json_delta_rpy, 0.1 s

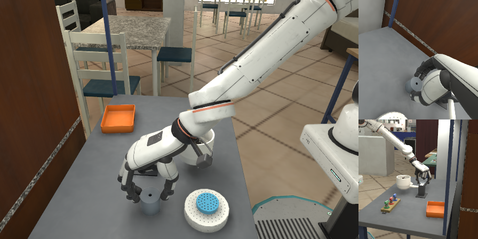R 726 156 56, 0 0 -100, 99 -13 0, 49, tips 21 32 177, 34 103 178, 8 102 178, -15 61 80, -31 59 72. Base. Camera 700 584 563, -8 -83 -55, -100 8 3

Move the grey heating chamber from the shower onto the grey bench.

{"arm": {"position": {"x": -0.4, "y": -0.1, "z": 1.6}, "grip": 0.42, "index": {"index_x": 0.0, "index_y": -1.1, "index_z": 0.0}, "middle": {"middle_x": 0.0, "middle_y": -1.1, "middle_z": 0.0}, "ring": {"ring_x": 0.0, "ring_y": -2.0, "ring_z": 7.0}}}
